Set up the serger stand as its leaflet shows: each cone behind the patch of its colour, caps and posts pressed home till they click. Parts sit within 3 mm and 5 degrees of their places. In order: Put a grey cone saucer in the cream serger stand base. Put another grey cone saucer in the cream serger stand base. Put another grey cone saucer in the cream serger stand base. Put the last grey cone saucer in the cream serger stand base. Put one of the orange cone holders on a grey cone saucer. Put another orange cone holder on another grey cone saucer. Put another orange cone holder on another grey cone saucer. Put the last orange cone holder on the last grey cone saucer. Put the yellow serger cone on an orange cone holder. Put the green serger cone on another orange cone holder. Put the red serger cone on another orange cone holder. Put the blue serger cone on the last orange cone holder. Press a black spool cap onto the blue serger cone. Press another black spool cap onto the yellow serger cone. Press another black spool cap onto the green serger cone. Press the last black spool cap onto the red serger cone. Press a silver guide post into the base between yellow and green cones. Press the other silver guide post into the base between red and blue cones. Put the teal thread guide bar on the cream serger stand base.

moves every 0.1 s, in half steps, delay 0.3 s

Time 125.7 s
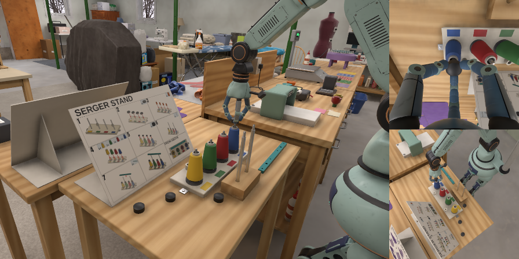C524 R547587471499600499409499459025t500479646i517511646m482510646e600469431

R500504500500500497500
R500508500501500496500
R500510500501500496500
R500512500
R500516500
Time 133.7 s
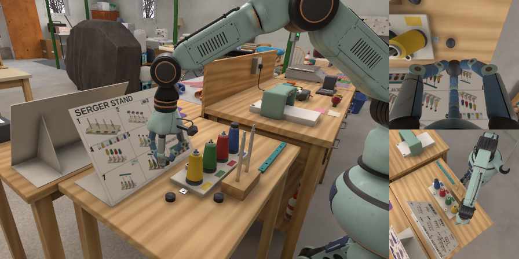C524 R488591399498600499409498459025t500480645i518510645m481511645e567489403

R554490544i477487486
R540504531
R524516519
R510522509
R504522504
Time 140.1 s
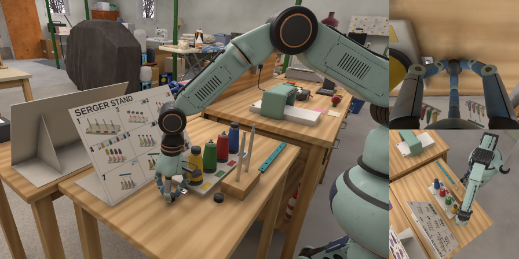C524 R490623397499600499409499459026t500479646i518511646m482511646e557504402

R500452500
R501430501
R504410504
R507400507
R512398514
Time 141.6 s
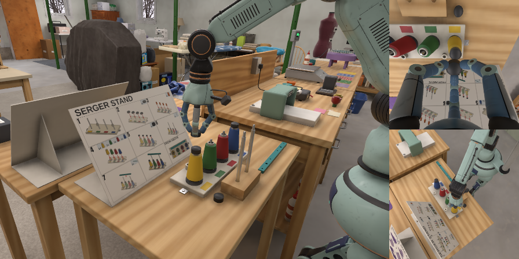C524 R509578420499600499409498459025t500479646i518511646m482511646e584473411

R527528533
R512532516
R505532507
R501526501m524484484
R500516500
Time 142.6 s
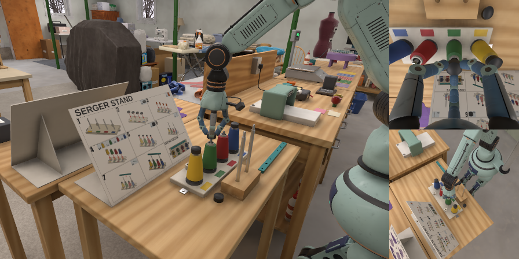C524 R521587435499600499409499459025t500479646i518511646m482510646e588471418

R500504497499500499500
R500508497
R500510500
R500514500
R500518500
R500522500
R500522500
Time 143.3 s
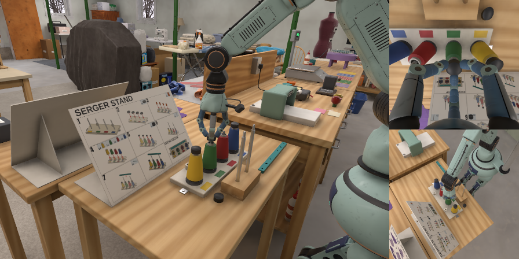C524 R521589434500600499409499459025t500479646i518511646m482510646e587472418

R500516500
R500516500i476484484m524485485
R500516500
R500512500
R500502500i475486485m525486485
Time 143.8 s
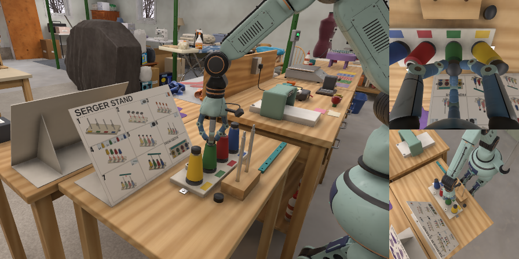C524 R521592435500600499409499459025t500479646i517510646m482510645e585474419

R500494500
R501494499
R501496499
hold
Ri475484484m525485484
Rt500515493i481488489m519488489
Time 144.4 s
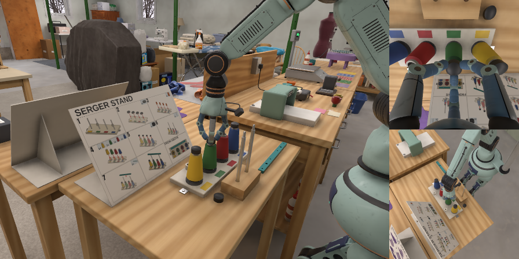C524 R521592435500600499409499459025t500479646i517511646m482510646e586473418

Rt500505498i493496497m507496497
R500498500t500499500i501501500m499501500
Rt500497500i503502500m498502500
R500498500t500496500i504502500m496502500
R500488500t500493500i507504500m494503500
R500476497t500495500i505503500
R495458493i503501500m497502500
R489446485500502500500i501500500
R481446464500512500500
R476454446500522500500t500501500i499499500m501500500
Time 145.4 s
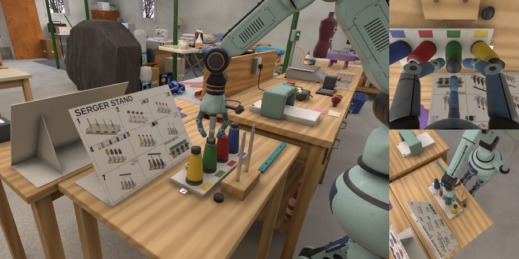C524 R521589434500600499409499459041t500471647i524515646m475514646e587472418

R479470434500530500500i501500500m500500501
R487486428500534500500i500499500m501500500
R500502429500536500500i500500501
R511516434500536500500i499500500m502499500
R519528444499536501500m500499500
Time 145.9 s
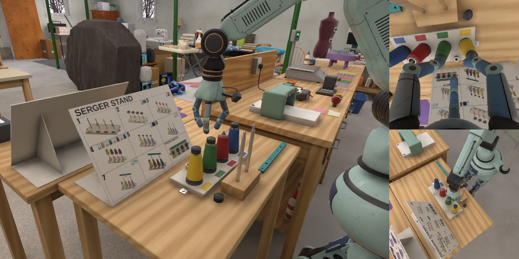C524 R517577423500600499404499473042t500471646i525514646m475515647e590469413

R523536451499536501500t500501500i498499499m501499500
R526546459500536500500i499500500
R527554468500534500500
R524562473499534501500
R523570478499534501500i499499500m501499500
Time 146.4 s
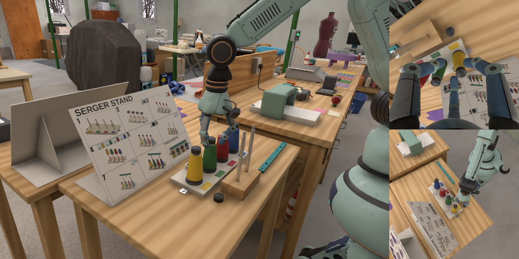C524 R520582407499600500400499506040t500472646i524514646m476514647e591468407

R520582483499530499500t500501500i500499500m501500500
R516588488500524500500
R510582492499514501500
R506568497
R503548500
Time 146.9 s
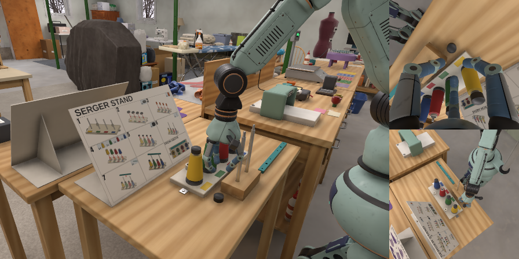C524 R526600400499600500407499537038t500472646i523514647m477513647e584472405

R500528500
R500512500
hold
hold
R500510500501500499500
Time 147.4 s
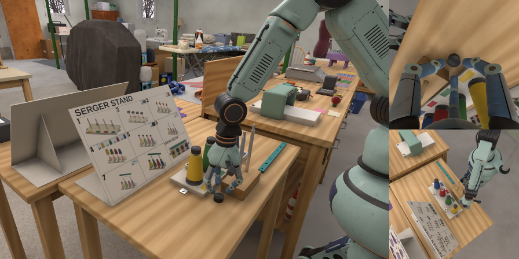C524 R528616399499600500410499543038t500473646i524513647m477514646e575480404

R501522501
R501530501
R499530501t500505500i495497500m505497500
R500522500t500503500i498499499m502498499
R500512500t500508497i489494495m511493495
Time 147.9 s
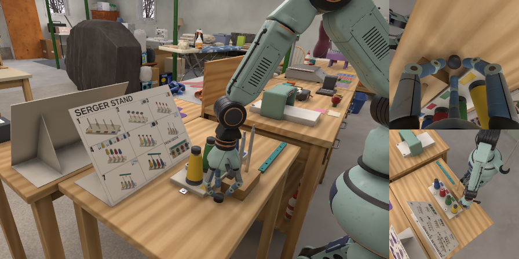C524 R528618399500600500410500543038t500473646i524513647m477514647e573481404

R501506501t500504500i496498500m504498500
Rt500501500i499500500m501500500
R500502500t500508497i489494496m510494496
Rt500516492i479488488m520488488
R500500500t500519490i475486485m524486485
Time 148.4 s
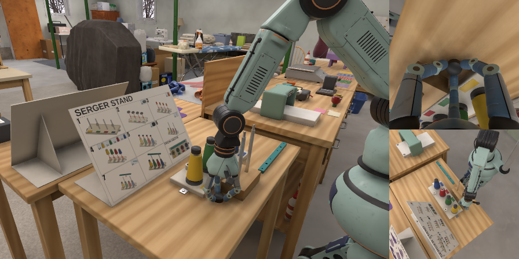C524 R528623399499600500410499543029t500478646i520511646m481511646e571485405

R500488500
R500472500
R499448501i477486485
R496426504500496500500m523488486
R489408509500486500500
R484398515500478500500
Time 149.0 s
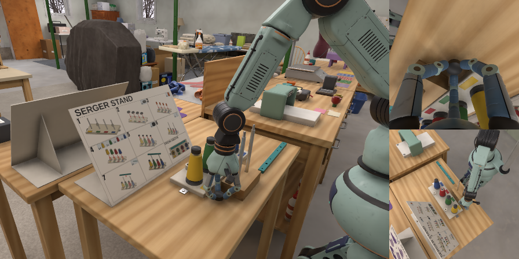C524 R528621399500600500410499543026t500479645i518511645m482510645e572483404

R478398524500472497500
R472402531500466497500
R467410543501464499500
R464422551500464500500
R466436564500464500500
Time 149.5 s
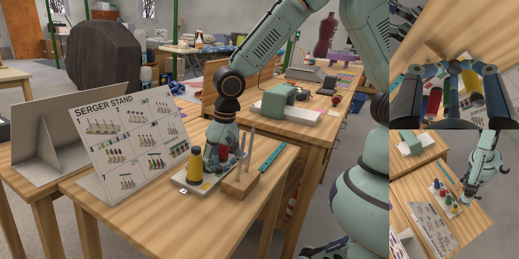C524 R525596402499600500404499529026t500479645i518511645m482510645e585471406

R471446574501462499500
R481462586501462499500
R494478592500464500500
R514496597500466500500
R536510597501468499500
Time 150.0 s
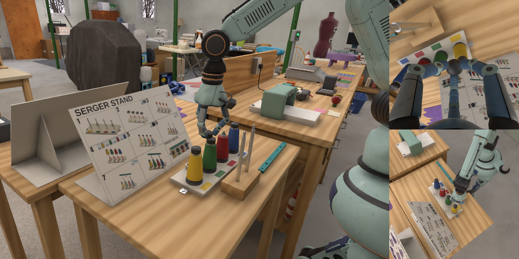C524 R516576418500600500400500494026t500479645i518511645m482510645e590468410

R555520588503472500500
R564528575501478501500
R565534559500486500500
R559538543
R539536525
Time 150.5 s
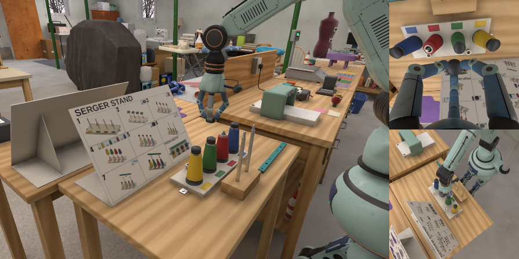C524 R521576443500600499407499464026t500479645i518511645m482510645e593469419

R520532510
R509526502
R501518501
R500510500
hold
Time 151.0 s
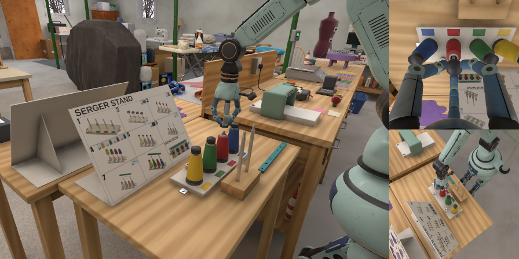C524 R534585453499600499409499459026t500479645i518511645m482510645e596468424

hold
hold
R499500499503500500500
R499502499
R499506499
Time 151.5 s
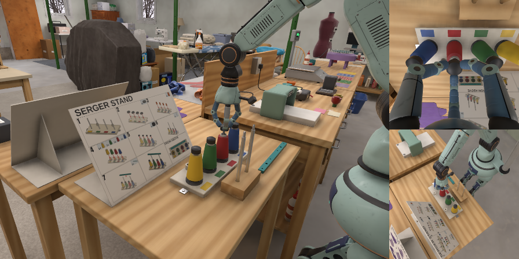C524 R534588453500600499409499459026t500479645i518511645m482510645e595469424

R500510500
R500516500
R500520500
R500520500t500517492i476486485m524488486
R500520500
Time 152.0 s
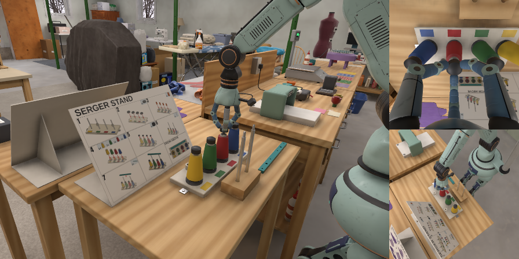C524 R534589453500600501409500459026t500479645i518511645m482510645e594470424

R500516500
R500516500
R500516500
R500514500
R500502500t500518491i477487486m523487486
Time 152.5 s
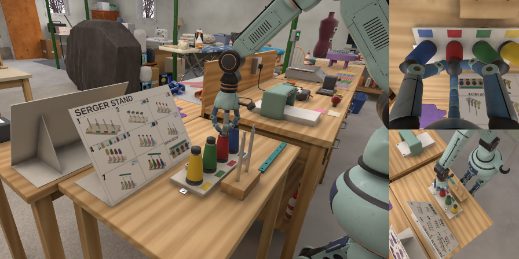C524 R534592453499600501409500459025t500479645i518510645m482510645e592471425

R500492500
R500494500
hold
hold
Rt500509496i488493494m512493494
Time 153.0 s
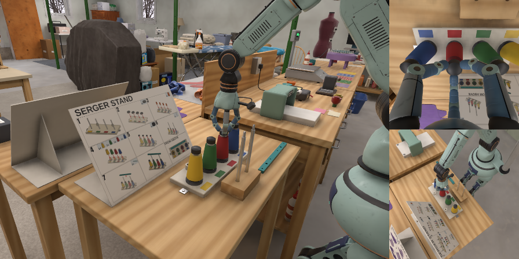C524 R534592453500600500409500459026t500479645i518511645m482510645e592471425

Rt500499500i499500500m501500500
R500498500t500498500i502501500m498501500
R500496500t500496500i503502500m497502500
R500488500i503502500m497502500
R500476497i502501500m498501500
R504458487t500498500i502501500m497502500
R506444473t500498501i501501501
R512434448i501501501m498501501
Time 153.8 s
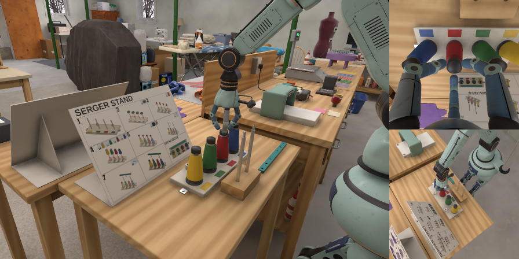C524 R534590453500600501409500459035t500475645i522513646m478512646e593470425

R515434427t500499501i501501501m499501501
R517438416t500505499i493496498m506497499
R518442409497500500500t500504500i496498500m504498500
R518448406t500501500i500499500m501500500
R520456407t500505499i494496498m507496498
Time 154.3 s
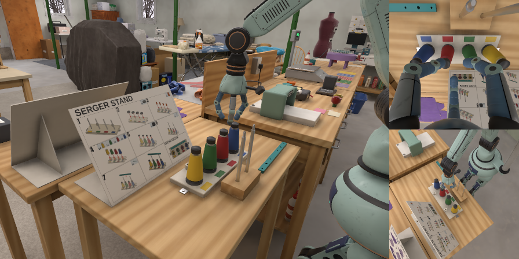C524 R537574441499600501409500459039t500473646i524514647m476514646e603463417

R517470416t500502500i499499500m502499500
R514484429t500507498i491495497m508495497
R509504449t500499501i502501501m498501501
R506520467t500506498i493496497m507496497
R504526484t500497501i504502502m496502502
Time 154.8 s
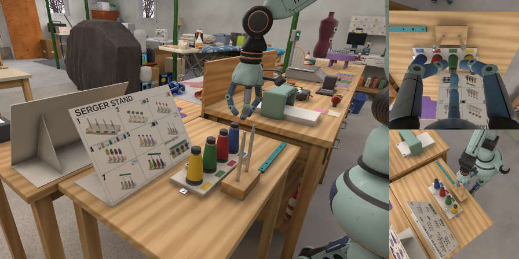C524 R542562417499600501409499459025t500479646i518510645m483510645e616456408

R501522496
R500514500
hold
hold
hold
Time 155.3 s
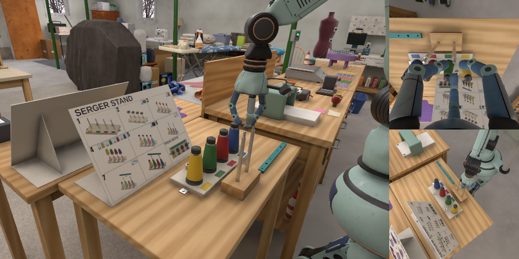C524 R543567411499600500409499459026t500479646i518510646m482510646e616456407

R500512500
R501524499497500500500
R500540500t500505498i493496497m507496497
R500550500t500504500i497499500m503498500
R500562500t500504498i493497497m506496497
R500566500t500501501i500500501m501500501
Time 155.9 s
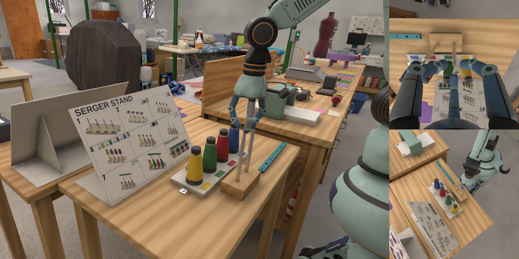C524 R543570411500600499409499459028t500478646i519510646m481511646e614457407

R500560500t500502500i497498499m503499499
R501548501t500507498i491495496m509495496
R501532501t500501500i499499500m501499500
R500520500t500506497i492495496m508495496
Rt500512494i486492491m514492491
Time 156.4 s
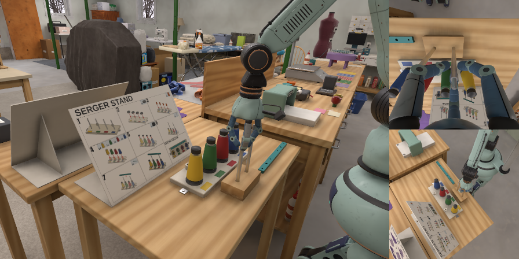C524 R543586411500600499409499459017t500483646i514508645m486508645e604461408

R500504500t500513493i485491490m515491490
Rt500514493i484491489m516491489
Rt500515492i483490488m517490488
Ri482489488m518489488
hold
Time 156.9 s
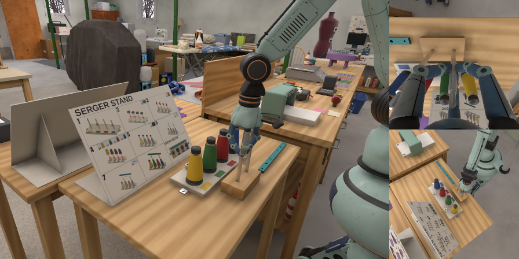C524 R543591411499600499409499459006t500487644i509505643m491505643e601462409

hold
R500490500i482489487
R500476500
R500454500
R497436500
R490426505
R478426512
R459426525
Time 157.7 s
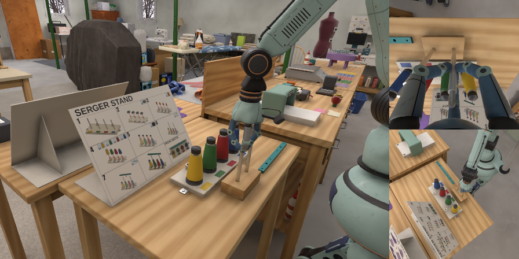C524 R543585411499600499409499459006t500487644i508505643m492505643e605460408

R442426534
R432432539
R427442542
R421452545
R420466546
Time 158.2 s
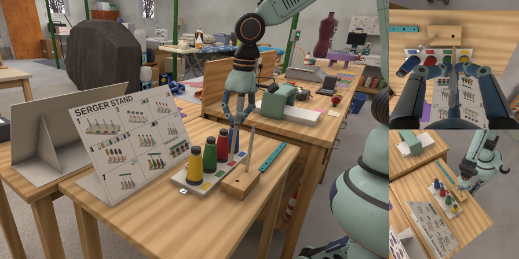C524 R535565416499600498409499459006t500487644i508505643m492505643e610458408

R426486543
R435506538
R446532532
R457556526
R468574517
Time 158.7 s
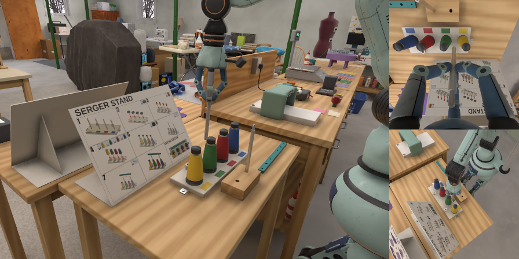C524 R514554427500600498409499458006t500487644i508505643m492505643e596465412

R479582511
R492574506
R497558503
R500540500
R501528499
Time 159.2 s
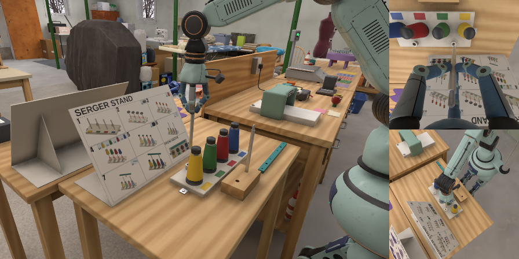C524 R503572433500600498409499458006t500487644i508505643m492505643e581476417

R500518500
R500514500i483489487m517488487
hold
R500502500
R500500500
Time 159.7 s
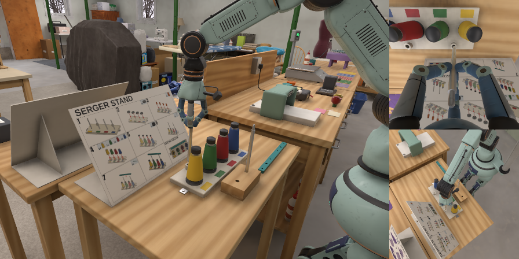C524 R503580433499600498409499459006t500487644i508505643m492505643e579478417

hold
hold
R497502500503500497500
R496504499505502494500
R497506497
R499508499501500499500
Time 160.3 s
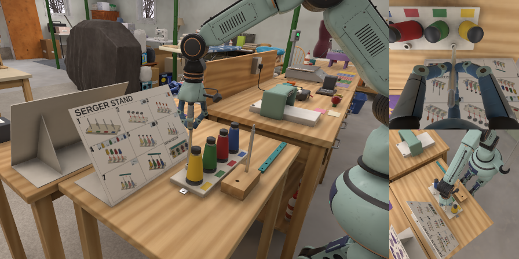C524 R503581434500600499409499459006t500487644i508505643m491505643e579479418

R500510500
R500512500
R499512499
R500512500
R500510500
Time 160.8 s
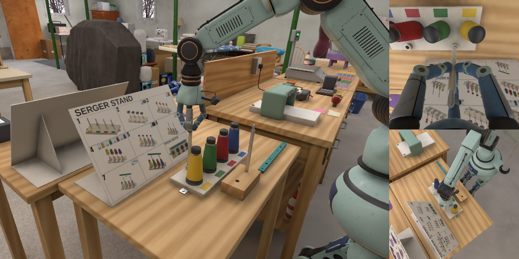C524 R503584433502600501409502459006t500487644i508505643m491505643e577481417

R500510500
hold
hold
hold
R500508500
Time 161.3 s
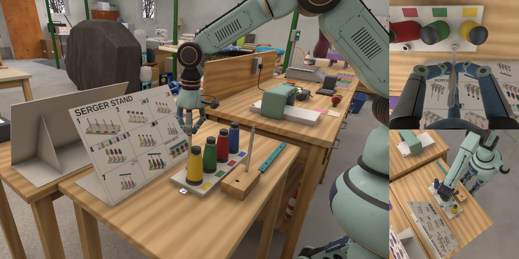C524 R503587433502600501409502459006t500487644i508505643m491505643e576482417

R500516500
R500518500
R500520500
R500522500t500515491i484489488
R500522500i482490487m518490487
R500524500
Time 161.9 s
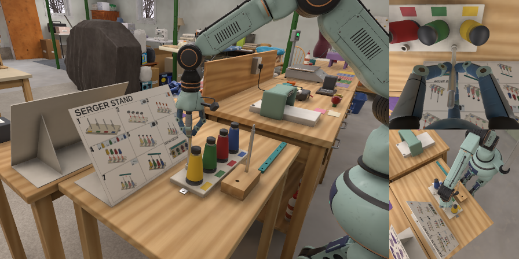C524 R502588433502600501409502459006t500487644i508505643m491505643e575482417

R500520500
R500508500
R500496500
R500496500
hold
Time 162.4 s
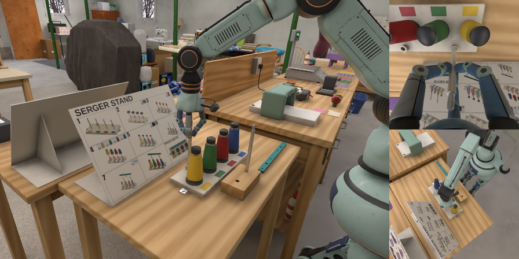C524 R503589433502600501409502459005t500487643i508505642m492504642e575483418

hold
Rt500508496i491495494m509495494
Rt500499500i499500500m501500500
R500500500t500498500i502501500m498501500
R500498500t500498500i502501500m498501500
R501490501
R501474501
R500450500t500501500
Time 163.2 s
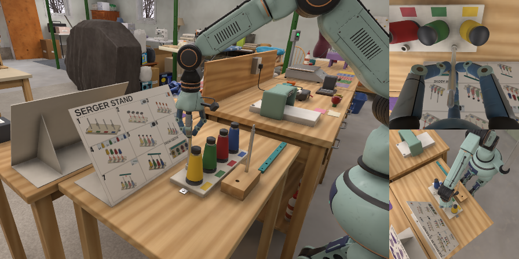C524 R502588433502600501409502459010t500484644i510506643m490506643e575482417

R500432500
R501430499
R506436500
R521444498t500499500i502501500m498501500
R542454492500500500500t500496501i504503502m495503502
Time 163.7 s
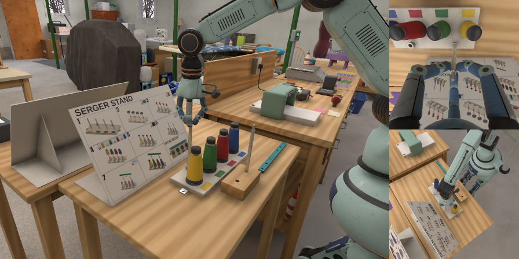C524 R503576433502600501409502459011t500484644i511506643m489506643e579479417

R567462488499500501500t500495502i506504503m494504503
R589468486t500496502i505503503m495503503
R600476483t500497501i504502502m496502502
R604482481499500501500
R605488482
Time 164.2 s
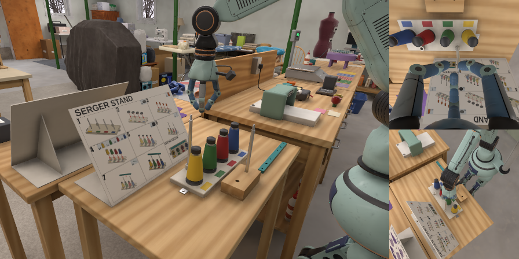C524 R514563432501600501409501459021t500481646i516509645m484509645e590469414

R604494484m499501500
R596504484499500499500
R581514485
R558526490
R534532496
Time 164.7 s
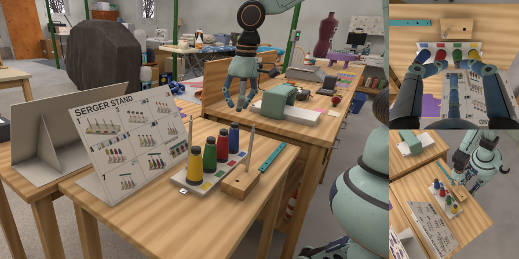C524 R542560427499600500409499459027t500478646i518510646m481511646e615457409

R515532498
R504524498
R500512500
hold
R500500500
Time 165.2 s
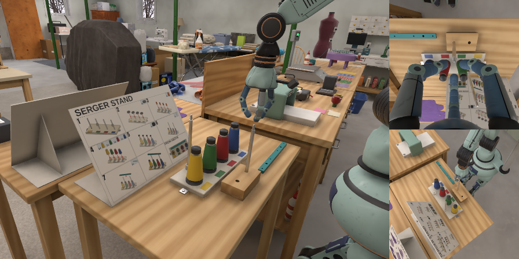C524 R553567425499600500409499459027t500478646i518510646m481511646e624454407

hold
R500502500
R499512501
R499524501i499500500
R500540500t500505498i493496497m506496497
R500552500t500503500i498499500m503498500
R499560499499500501500t500504498i494496497m506496497
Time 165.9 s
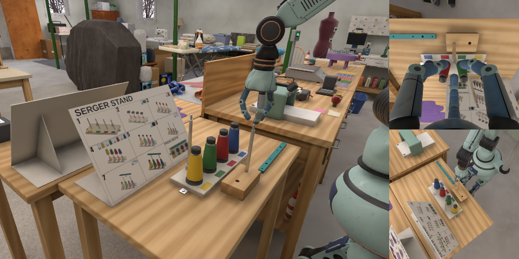C524 R553569425500600500409499459027t500478646i518510646m481511646e621455408

R500564500t500501502i500500502m501500502
R500560500t500502500i497498499m503499499
R500548500t500508497i490494495m509495495
R500532500t500502499i497499499m502499499
R500520500t500506498i493496497m507496497
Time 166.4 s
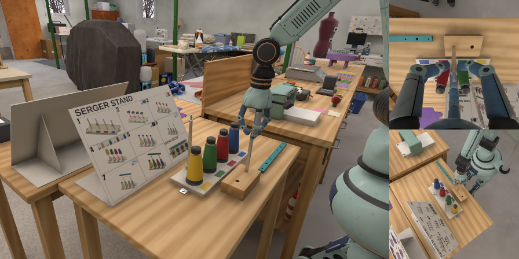C524 R553584425499600499409499459017t500483646i513508646m486508645e610459412

Rt500511495i487493493m513492493
Rt500513493i485491490m515491490
R500502500t500513492i485491489m516490489
Rt500515491i483490487m518489487
Ri483489487m519488487
